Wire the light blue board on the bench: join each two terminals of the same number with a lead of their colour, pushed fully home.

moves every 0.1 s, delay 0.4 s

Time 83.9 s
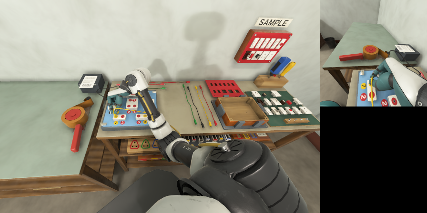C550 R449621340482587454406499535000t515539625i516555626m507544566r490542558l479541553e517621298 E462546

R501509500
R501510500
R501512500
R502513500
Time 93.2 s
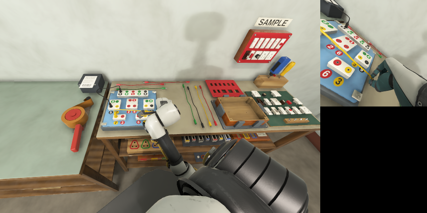C550 R506631349500598520490480597000t515539624i516556626m506543569r490541561l479540555e541634260 E462546

R490480504487478496500
R490482504487478496500
R490483504487480497500
R489485504486482499500t501507498i501493498m500500499l500500499
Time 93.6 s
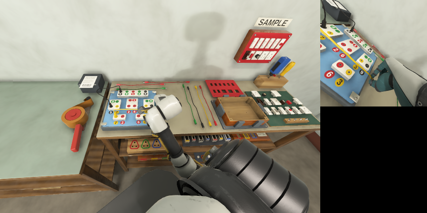C550 R503625350500599513477487596000t515539624i516556626m506543569r490541561l479540555e542633271 E462546

R490485503485483501500t501508498m500501498r500500499
R492483502483484502500i501492498r500501498l500500498
R493481500481484504500m500500498
R492480500480485506500m500500498
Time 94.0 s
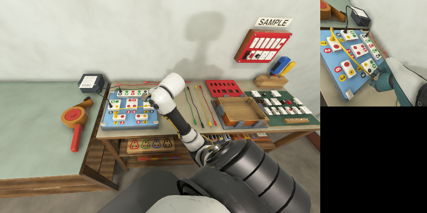C550 R499618351505600495448507585000t515539624i516556626m506543569r490541561l479540555e552623294 E462546

R489480502479487509500
R487481503478489512500
R485482504477492514500
R483484504477494516500
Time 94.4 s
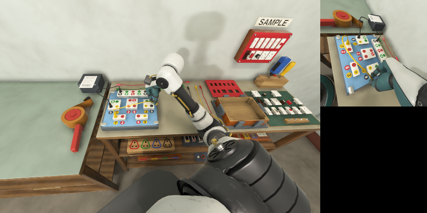C550 R497613351508597476431522569000t515539624i516556626m506544567r490542559l478540554e560609310 E462546

R480487504479497517500t501507498i501494498
R477489505480499518500t501506498m500500501l500500501
R475492505480502519500m500500502r500499501
R473495505481505519500
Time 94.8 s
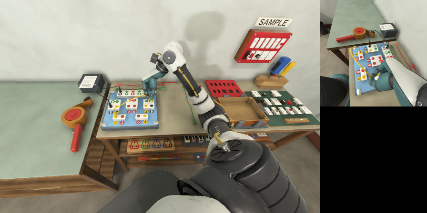C550 R492604352501583445416530544000t515539625i516555626m506544566r490542559l478540553e559600319 E462546

R472497504483508520500
R470499504485510520500
R467504504488512521500
R463509504491513520500
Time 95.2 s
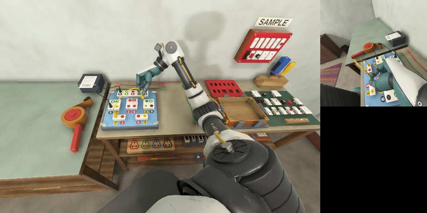C550 R482599353483561422408519535000t515538625i516555626m506544567r490542559l478540554e553599322 E462546

R462517503500510513500
R463522502509506504500t501508498
R471519501516499495500i501493498l501500500
R479515500519493487500t501509498i501492497m500500499r500501499
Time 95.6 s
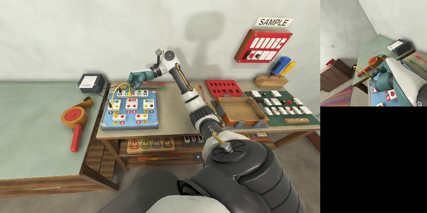C550 R468598355459534415410501544000t515538625i516555626m506544568r490541560l478540554e550604319 E462546

R484512500519490483500l500500499
R486512499517489483500m500500498
R488514499512492488500
R490515499506496494500
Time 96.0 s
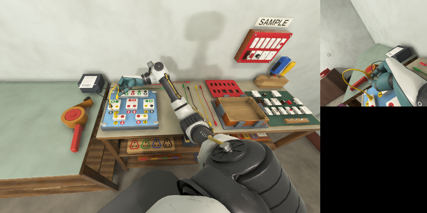C550 R453607357450537422414489550000t515539625i516556626m506544568r490541560l478540554e538610315 E462546

R495510499t501507498i501493498
R498502499501500499500t501506498i501494498m500500501l501500500
Rr500500501l501500501
Rm500500502
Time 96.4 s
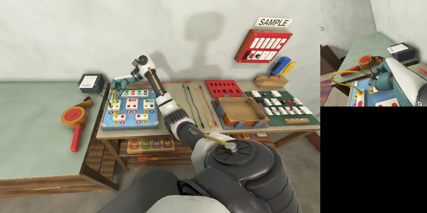C550 R448614358471563428407498536000t514539625i516556626m507544566r490542559l478540553e522607317 E462546

R500498498r500499501
hold
hold
hold
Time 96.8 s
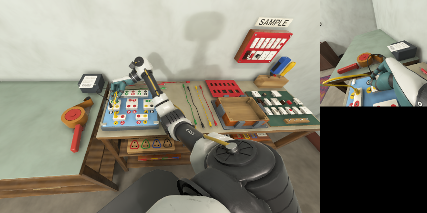C550 R447617358473565429406500535000t514539625i516556626m507544566r490542559l479540554e519607316 E462546

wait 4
R501500498500500497500
R502502498500500494500
R502503498500500495500
R501503498
R500504498
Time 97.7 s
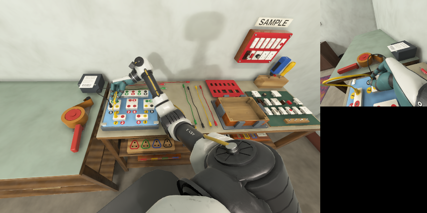C550 R447617358473565429406500535000t514539625i516556626m507544568r490541560l479540554e520607316 E462546

R499504498
hold
hold
hold
